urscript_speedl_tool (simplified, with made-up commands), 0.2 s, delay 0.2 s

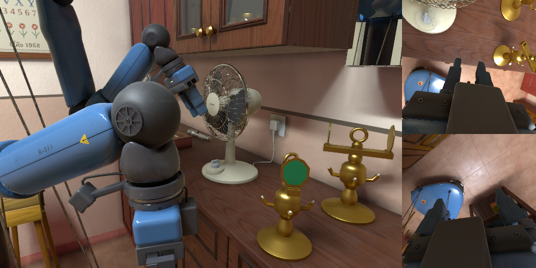R -41 275 275, 8 99 -6, 15 -7 -99, 94. L -6 121 735, 51 86 2, 48 -26 -84, 30. Base. Camera 389, 0 25 97, 100 0 0

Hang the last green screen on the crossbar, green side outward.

right: speedl(in_tool([0.000, 0.000, 0.000, 0.00, 0.00, 0.00]), a=5)
right: rq_move(0)
left: speedl(in_tool([0.062, -0.240, -0.020, 0.23, 0.15, -0.58]), a=5)
left: rq_move(175)
set_base([0.000, 0.000, 0.00])
